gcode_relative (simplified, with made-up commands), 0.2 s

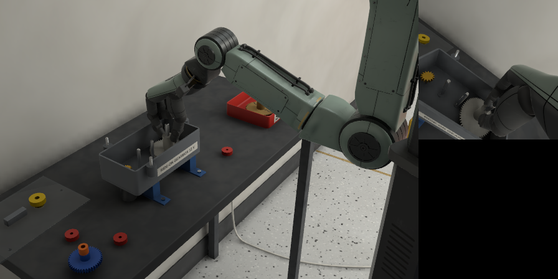R 475 215 903, 0 0 -100, 92 40 0, 7, tips 19 38 148, 21 74 150, 8 53 76, -13 51 68. Camera -471 643 1528, 74 -42 -53, -50 -87 0

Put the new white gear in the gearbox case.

G91 G1 X0.0 Y0.0 Z0.0 A0.0 B0.0 C0.0 S0.0
M100 (thumb) -1.1 -9.3 2.0
M100 (index) -1.1 9.7 2.6
M100 (ring) 0.0 1.4 -0.7
